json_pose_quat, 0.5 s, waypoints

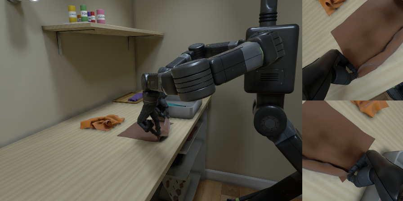R 439 13 832, -50 5 -87, 87 4 -50, 0, tips 15 37 125, 17 50 125, 6 45 63, -10 43 56, -22 42 51. L 398 246 840, -50 -7 -87, -87 3 49, 0, tips 16 -40 125, 16 -54 125, 7 -45 63, -10 -43 56, -22 -42 51. Base. Camera 77 1053 1191, 38 -89 -24, -92 -39 -2
{"right": {"position": [0.439, 0.013, 0.832], "rotation": [0.204, -0.674, -0.691, 0.160], "gripper": 0.000, "thumb": [0.015, 0.037, 0.125], "index": [0.017, 0.050, 0.125], "middle": [0.006, 0.045, 0.063], "ring": [-0.010, 0.043, 0.056], "little": [-0.022, 0.042, 0.051]}, "left": {"position": [0.398, 0.246, 0.840], "rotation": [0.207, 0.678, -0.688, -0.155], "gripper": 0.000, "thumb": [0.016, -0.040, 0.125], "index": [0.016, -0.054, 0.125], "middle": [0.007, -0.045, 0.063], "ring": [-0.010, -0.043, 0.056], "little": [-0.022, -0.042, 0.051]}, "base": [0.000, 0.000, 0.000]}

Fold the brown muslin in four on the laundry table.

{"right": {"position": [0.433, 0.013, 0.834], "rotation": [0.172, -0.684, -0.697, 0.127], "thumb": [0.016, 0.031, 0.124], "index": [0.016, 0.063, 0.125], "middle": [0.006, 0.044, 0.071], "ring": [-0.010, 0.041, 0.062], "little": [-0.021, 0.040, 0.056]}, "left": {"position": [0.393, 0.247, 0.838], "rotation": [0.184, 0.686, -0.691, -0.135], "thumb": [0.018, -0.070, 0.110], "index": [0.021, -0.028, 0.112], "ring": [-0.010, -0.042, 0.056], "little": [-0.021, -0.041, 0.051]}}
